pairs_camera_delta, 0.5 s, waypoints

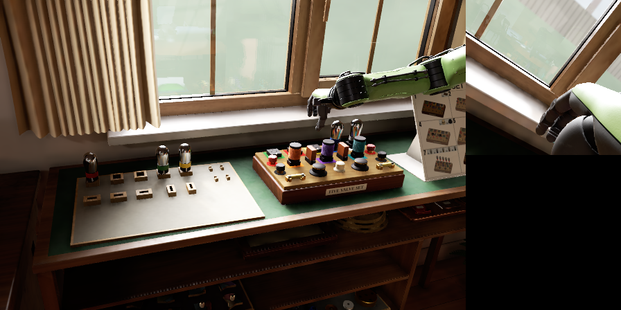R 246 -105 1178, -8 67 74, -13 -74 66, 46, tips 15 16 124, 24 77 125, 6 78 126, -10 40 66. Base. Camera 569, 3 -90 -43

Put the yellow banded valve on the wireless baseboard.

position x=-1 y=+1 z=+0 rotation rx=+0.1 ry=+0.1 rz=-0.1 grip=-1 thumb thumb_x=+0 thumb_y=-1 thumb_z=+0 index index_x=+0 index_y=+0 index_z=+0 middle middle_x=+0 middle_y=+0 middle_z=+0 ring ring_x=+0 ring_y=+0 ring_z=+0 | base forward=+148 left=+0 turn_left=-0.2
